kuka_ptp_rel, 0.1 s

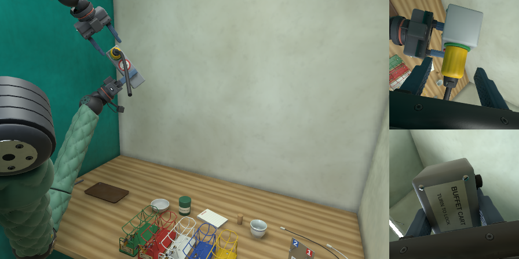R joints 30 -3 29 114 61 40 45, 647 -640 610, -7 -80 60, 95 -23 -19, 56. L joints 135 -15 -107 77 -51 38 -94, 614 -547 714, 23 -61 -76, -7 -79 61, 65. Torso joints 851. Camera -441 -297 747, 82 -48 -31, -49 -87 4

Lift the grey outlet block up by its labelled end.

R: PTP_REL {A1 0.36, A2 -0.38, A3 -0.06, A4 0.48, A5 0.17, A6 -0.41, A7 -0.81}
R: GRIP(45.7)
L: PTP_REL {A1 -0.06, A2 -0.20, A3 -0.01, A4 -0.23, A5 0.00, A6 0.06, A7 -0.01}
